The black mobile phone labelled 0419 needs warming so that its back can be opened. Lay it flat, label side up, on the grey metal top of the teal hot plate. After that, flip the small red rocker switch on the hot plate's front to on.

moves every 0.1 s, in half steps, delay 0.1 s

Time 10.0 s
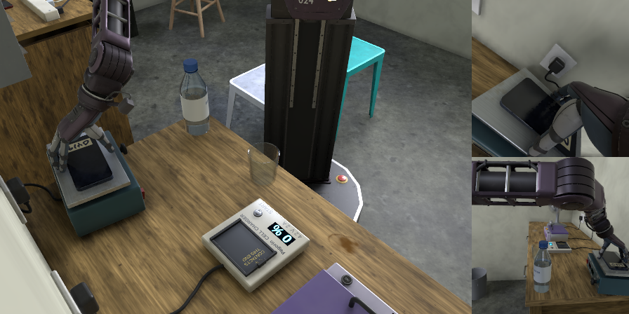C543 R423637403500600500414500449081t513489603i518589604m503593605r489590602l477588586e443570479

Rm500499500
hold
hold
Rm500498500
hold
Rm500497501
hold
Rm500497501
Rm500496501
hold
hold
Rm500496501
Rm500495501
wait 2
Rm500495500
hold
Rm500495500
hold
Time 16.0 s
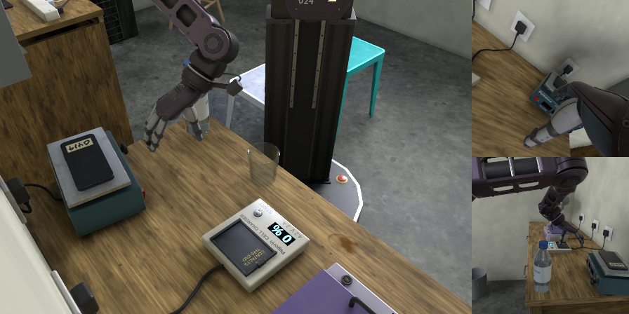C543 R469631408492600496413491451078t542509604i519600599m504598604r489594601l476588585e453558467

Rt509576460i503520482m500530483r496526483l492513489
Rt486556468i502514486m500516490r497517488l492513487
Rt484528483i501507492m500507494r499507493l495511488
Rt489509496i501500500m500499500
Rt494497506i502495505m500471515r501489508l499501499
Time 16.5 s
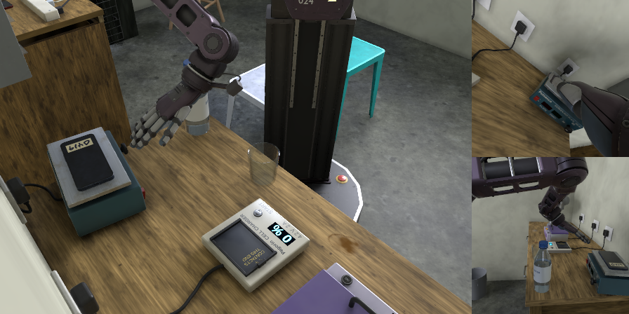C543 R469631408492600496413491451025t552585563i522619584m503625590r486617586l467601574e453558467

Rt491491512i502484513m501426507r503451516l502475514
Rt485485514i502479514m501413471r505419492l510440507
Rt480484510i502485509m501439449r505427458l514431478
Rt485491505i501492504r503460448l510454459
Ri500498500m500498482r501492466l506484467
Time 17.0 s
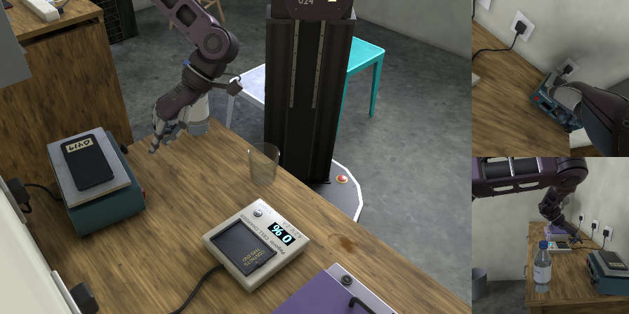C543 R469631408492600496413491451000t532570579i524595602m504534564r491532570l477535572e453558467

Rt499498501m500500495l503500485
R502500500t500497501i500499500l501501495
R502520500t500497500i500501499l501500498
R498550500t500498499l500501499
R497580497t499499499
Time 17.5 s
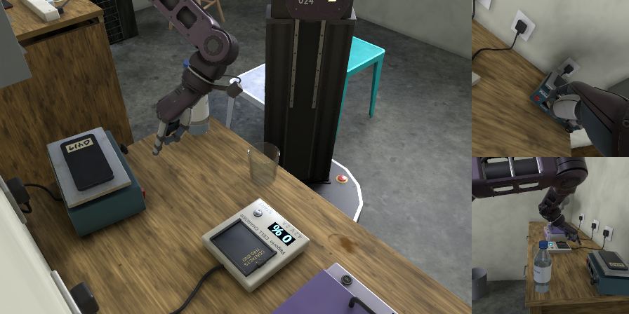C543 R468635408492600496413491451000t528566579i524589604m505534554r492531550l482531546e453560466

R493594496
R483584492
R471558485
R465528482
R467510482
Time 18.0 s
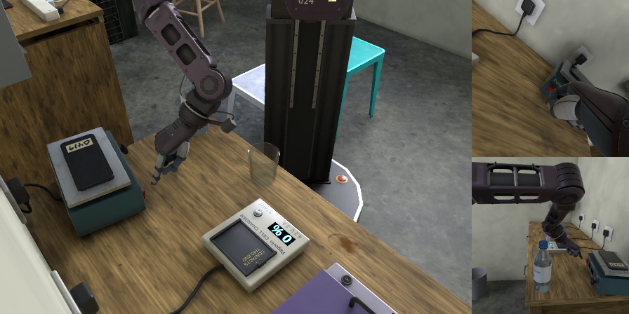C543 R464651406492600496413491451000t527565579i523589604m505534554r492531550l481532546e455569463

R474502486
R476498488
R481498492i501505497
Ri501509496
R509498506i501511495
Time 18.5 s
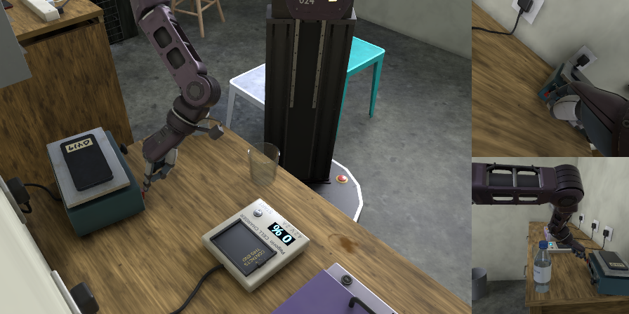C543 R459652403492600496414491450000t527564580i523582607m505534554r492531550l481532546e454570463

R536494521i501512494
R558474532i501511494
R568450536i501505497
R560422532i500501499
R549404528i500499501e509428506
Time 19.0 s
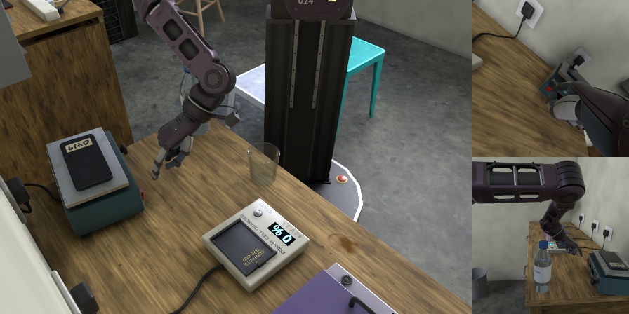C543 R470644409492600495413491451000t527565579i525594601m505534554r492531550l481532546e454566464

R542392524e516402510
R540388521e528390511
R536400521e527404514
R529420517e523426516
R518450510e514454511
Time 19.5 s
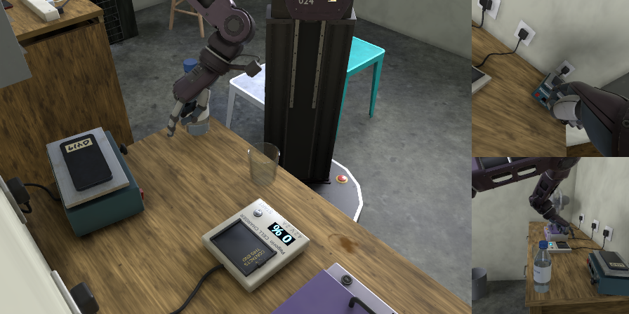C543 R478622413492600495413491451000t527565579i524593602m505534554r492531550l481532546e458547466

R509476504
hold
hold
hold
R493526496500500502500e510500490
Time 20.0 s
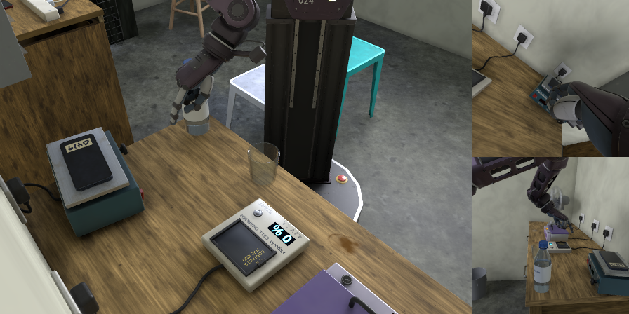C543 R479618414492600496413491451000t527565579i524592602m505534554r492531550l481532546e460542467

R482554490499500504500e516512477
R473580484497500505500
R470588481497500505500
R465596482497500505500e495576470
R463594481496500507500e494578474
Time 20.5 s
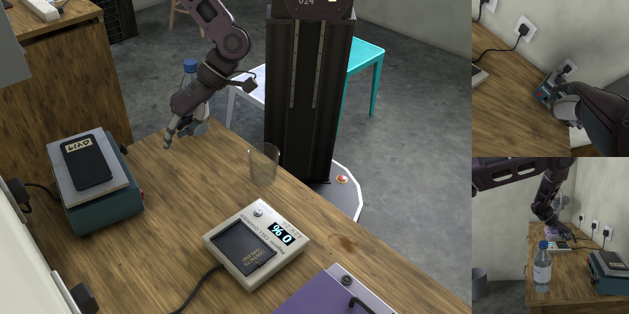C543 R473633411489599494414488451000t527565579i524592602m505534554r492531550l481532546e462547462

R463588481494500507500e494574480
R464578479495500505500e492570488
R464554479e483560502
R467530482e476546513
R476512488e480528514
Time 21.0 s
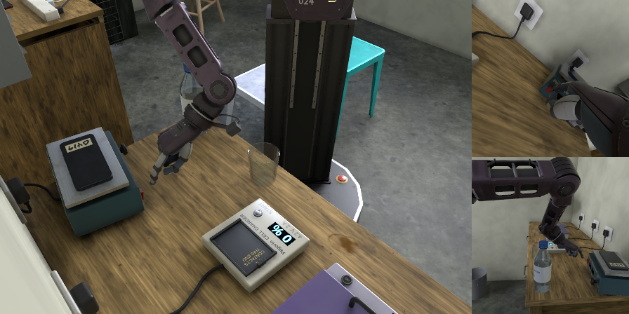C543 R464652405485599492414483452000t527565579i524592602m505534554r492531550l481532546e459566459

R487504495e488518509
Re492508506
R502498500500500502500
hold
hold
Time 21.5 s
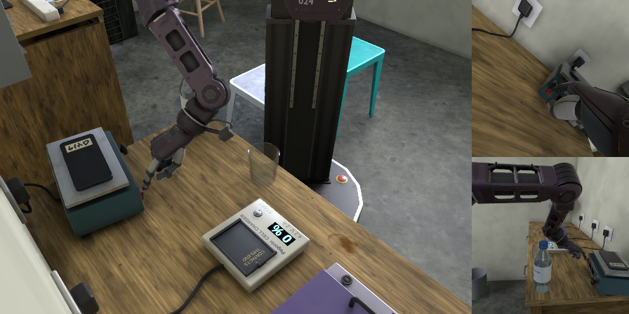C543 R462653404485599492414483452000t527565579i524592602m505534554r492531550l481532546e458568460

hold
R494498499
R487498495
R483498492
R485498493e490508510
R489500493i500504499e487516511
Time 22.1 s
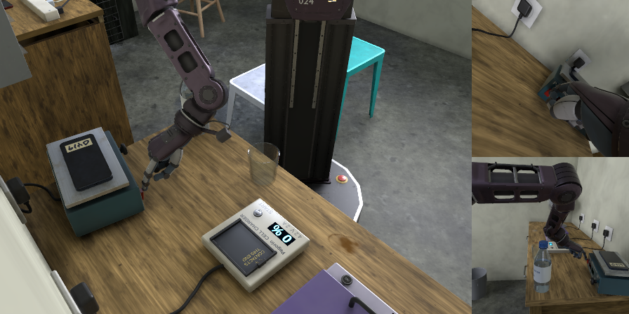C543 R460652403485598492414483451000t527565579i524588604m505534554r492531550l481532546e458568460

R491502496i500505498e487518511
R492502498i501507498e492508508
Ri501508497
hold
Ri500510497
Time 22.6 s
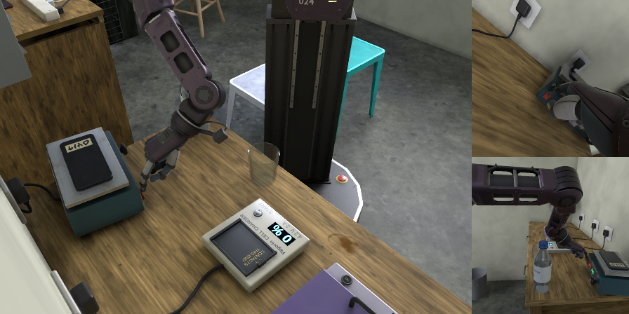C543 R459652402485598491415482451000t527565579i524584604m505534554r492531550l481532546e456571462

Ri500512496
R511500507i501513495
R533498518i501514495
R553480528i501515494
R562452533i500506498
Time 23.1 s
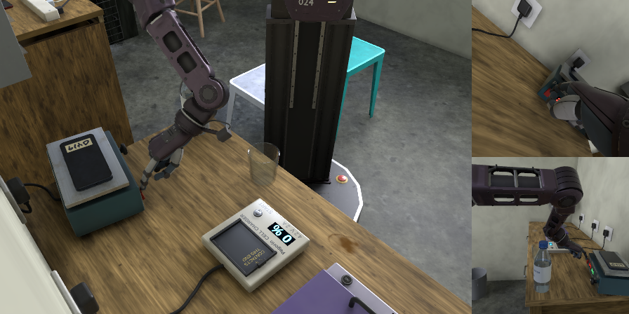C543 R462652404485598492414482452000t527565579i524596600m505534554r492531550l481532546e456571461

R561424530i500496502e511436498
R549406528i500493503e521406499
R542394524e530388503
R540392521i500497501e530390513
R534400520e529406517
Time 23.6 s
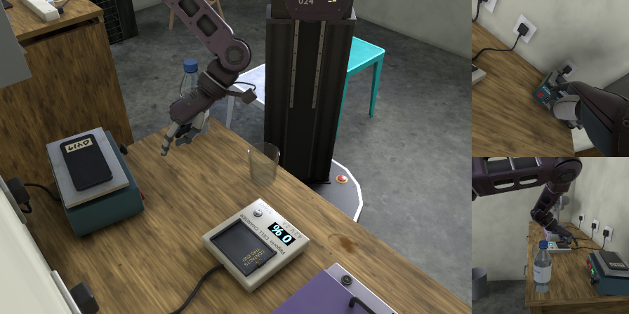C543 R474633411485598491414482451000t527565579i525593601m505534554r492531550l481532546e459555461

R529418517e525424518
R520446513e515450514
R511474507
hold
hold
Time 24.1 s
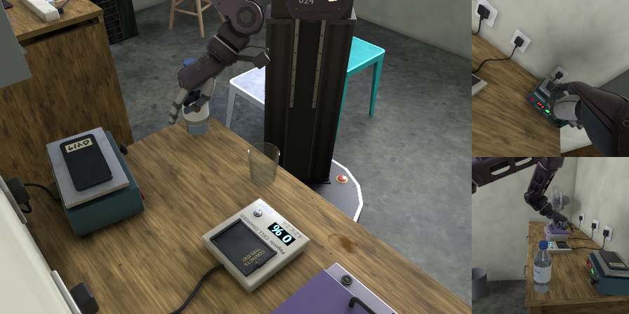C543 R479619414485598491414482452000t527565579i524593602m505534554r492531550l481532546e464539464

hold
hold
Rt500499502i499500500
Rt499488513i498499501m500498510r500499503l500499500
Rt495465525i496498502m500509534r500498521l501496511
Rt491442524i494497502m499535548r498523548l500505533
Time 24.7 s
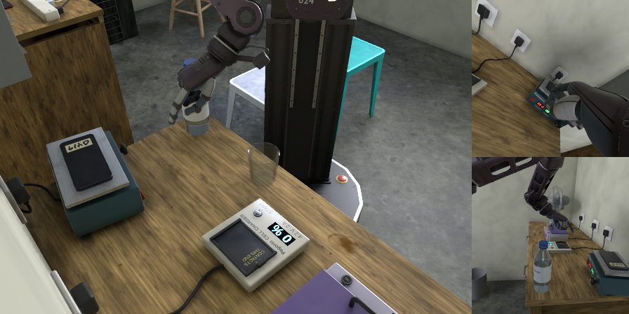C543 R478619414485598492414483452000t527560586i523592602m505532559r492530551l481531546e464539464

Rt489440513m499555540r498554549l497533544
Rt489454502m499549520r498556532l493559529
Rm499526504l496553508
Rt496488497m500511499r500516498l497527496
Rr500508498l500509495
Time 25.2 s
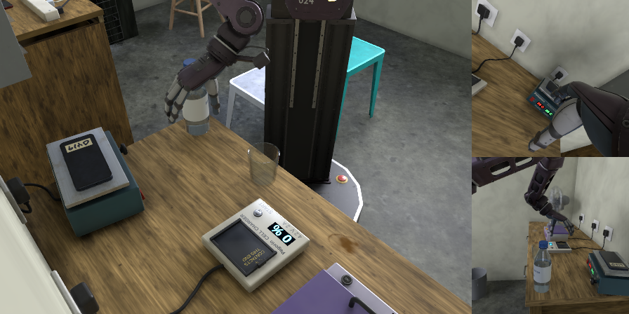C543 R478619414485598492414483452081t513492604i518590604m503587606r490585603l477584588e464539464

hold
Rt500499500m500501500
hold
hold
hold
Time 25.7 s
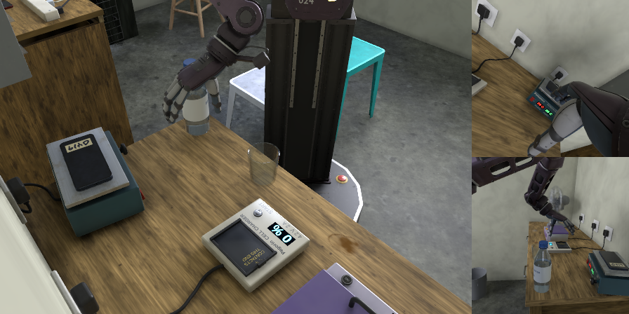C543 R478619414485598492414483452081t513489603i518590604m504590605r490590602l477585587e464539464

hold
hold
hold
hold
hold
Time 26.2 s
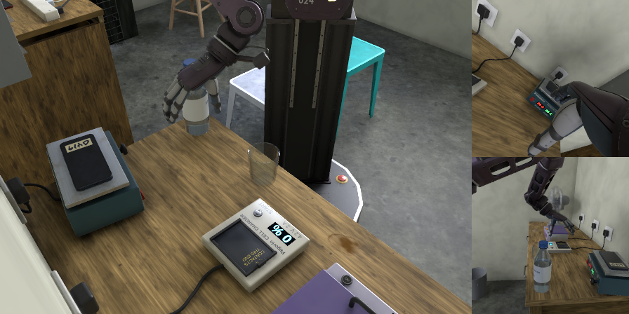C543 R478619414485598492414483452081t513489603i518590604m504590605r490590602l477585587e464539464

hold
hold
hold
hold
hold
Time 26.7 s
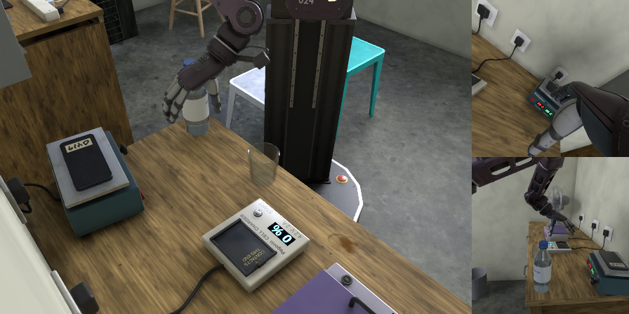C543 R478619414485598492414483452081t513489603i518590604m504590605r490590602l477585587e464539464

done
